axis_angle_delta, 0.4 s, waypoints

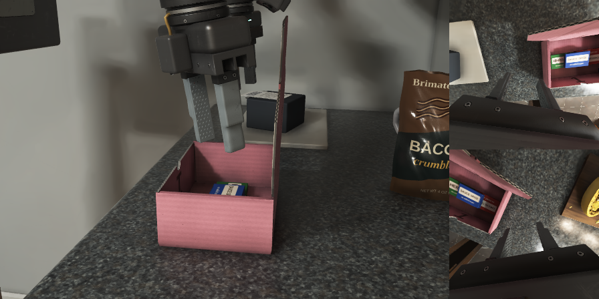R 611 -181 187, 14 6 -99, 79 -61 8, 50. L 517 194 180, 11 2 -99, -16 -99 -3, 54. Base. Camera 787 -645 333, -32 89 -31, 94 34 0

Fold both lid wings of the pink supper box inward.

right position: 2.8 0.0 0.3; rotation: 0.00 -0.20 0.98 24.6
left position: 4.0 1.4 1.0; rotation: 0.09 -0.17 -0.98 42.7; gripper: 5.1
base: 0.0 0.0 0.0
